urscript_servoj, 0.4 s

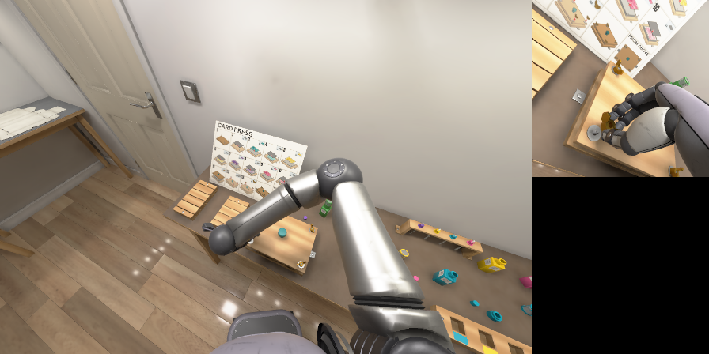R joints 97 8 61 115 66 93 -23, 384 27 897, 2 5 -100, 70 -71 -2, 5, tips 12 28 104, 20 49 105, 5 44 105, -8 36 47. Torso joints 822. Base. Head -5 49. Camera 129 -7 1492, 66 -6 -75, -9 -100 0
servoj([1.6917, 0.1462, 1.0653, 2.0153, 1.1532, 1.6297, -0.3977])
rq_move(238)
set_thumb([0.012, 0.028, 0.104])
set_index([0.020, 0.049, 0.105])
set_middle([0.005, 0.044, 0.105])
set_ring([-0.008, 0.036, 0.047])
set_torso([0.822])
set_base([0.000, 0.000, 0.0000])
set_head([-0.0875, 0.8505])

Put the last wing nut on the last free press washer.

servoj([1.6758, 0.1431, 1.0471, 2.0062, 1.1369, 1.6178, -0.3945])
rq_move(255)
set_thumb([0.013, 0.037, 0.101])
set_index([0.018, 0.042, 0.102])
set_middle([0.005, 0.043, 0.104])
set_base([0.000, 0.000, 0.0001])
